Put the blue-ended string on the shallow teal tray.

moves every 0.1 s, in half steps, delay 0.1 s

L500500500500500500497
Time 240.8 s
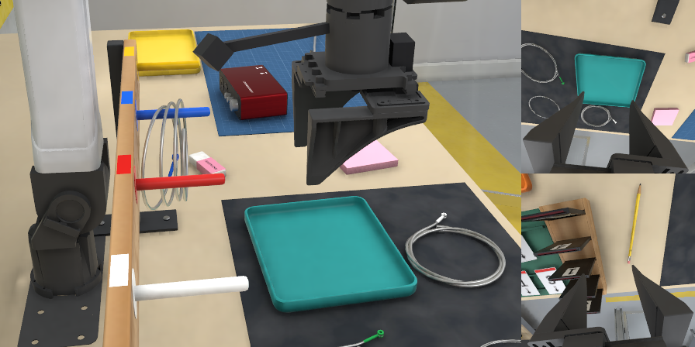C530 R560577242497600500485500599075 L514575386497600499485500599075

L498498500500496500500
L492494500498492498492
L484488498499484496500
L474480498497474493492
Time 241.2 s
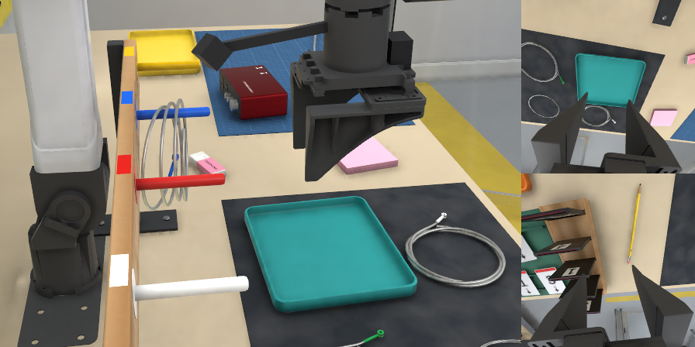C530 R560577242497600500485500599075 L513574386498600499482501598064

L468476497498468491500
L464474496498464491492
L462472495496462491500
L460472495496462491491
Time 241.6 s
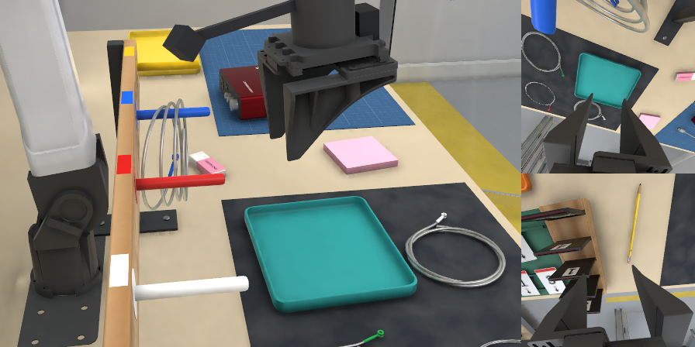C530 R560577242497600500485500599075 L507570385504600498462503593048

L460474497496462491500
L460474497496462491494
L460474497495462493500
L456476494495464493500
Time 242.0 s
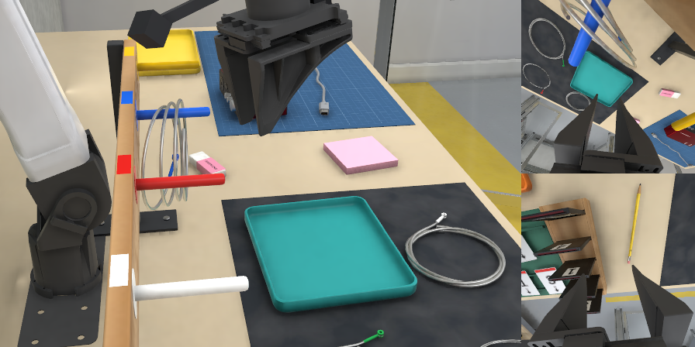C530 R560577242497600500485500599075 L501565385512599498441508580033

L455484492496464491500
L451490489496464491497
L458494488495470493500
L467496491497478495500
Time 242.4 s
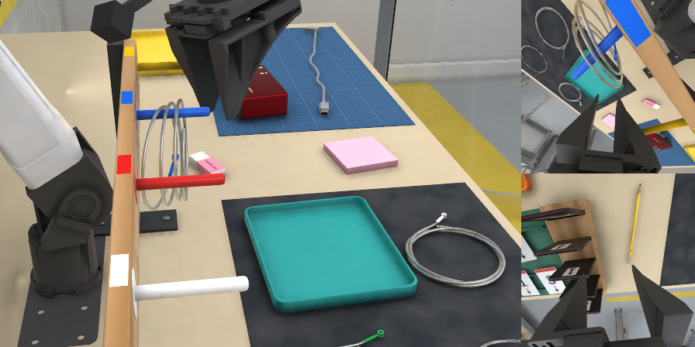C530 R560577242497600500485500599075 L493562384518598500425514564030

L479500493498486498500
hold
hold
hold
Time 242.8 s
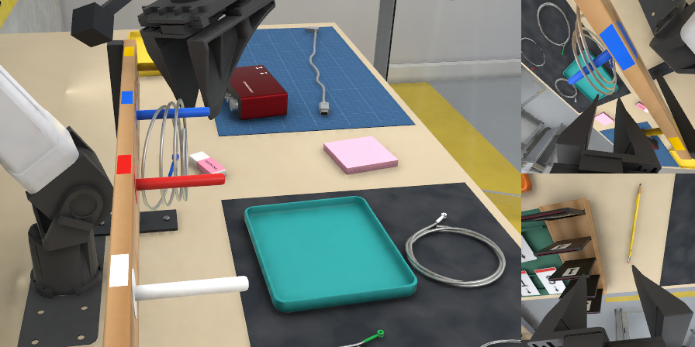C530 R560577242497600500485500599075 L489562383520598501420516558030

L490504490493498505500
L486510482490496508500
L483518476487494511500
L486522472489492512496
L493522470489490512500
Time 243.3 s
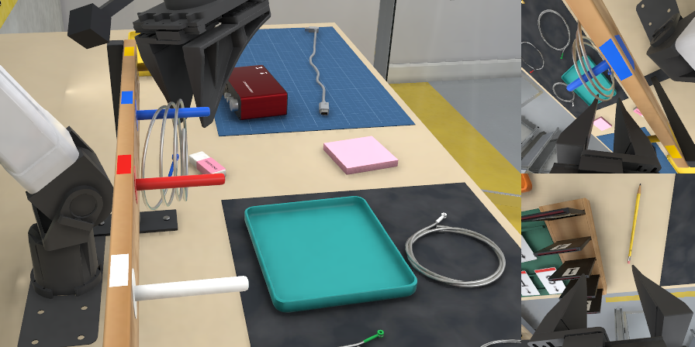C530 R560577242497600500485500599075 L487564380515599496418515555030

L498518471489486512497
L503510476490480508500
L504504482493478505500
L504500491496484501500
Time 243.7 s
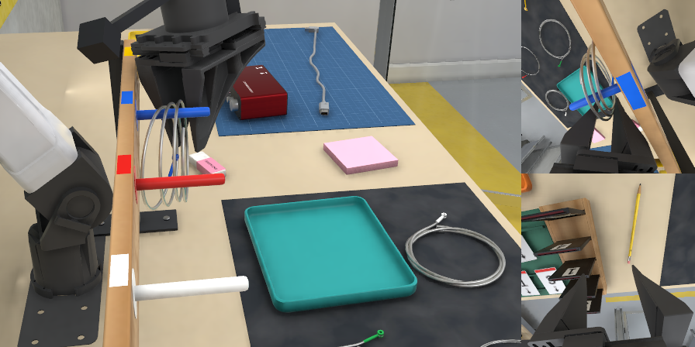C530 R560577242497600500485500599075 L487567375510599491413513547023

hold
hold
L499500496498500500476
hold
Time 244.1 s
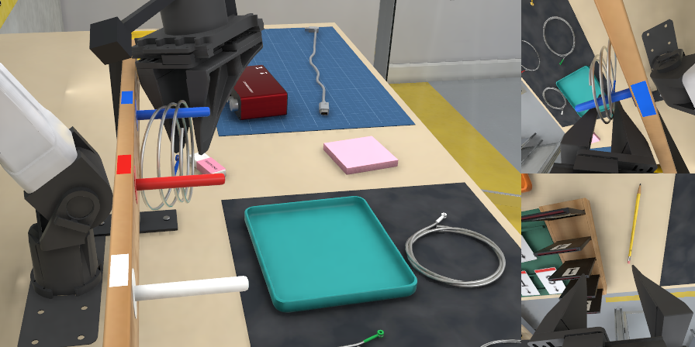C530 R560577242497600500485500599075 L488566375510599490410513541023

hold
hold
hold
hold
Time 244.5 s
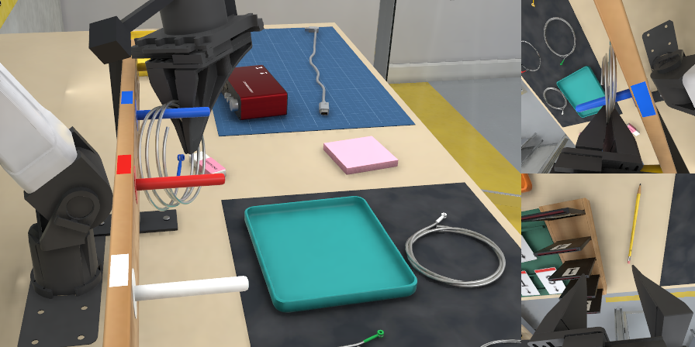C530 R560577242497600500485500599075 L488566374510599490410514541001

L502498498
L506494499
L506494499
hold
hold
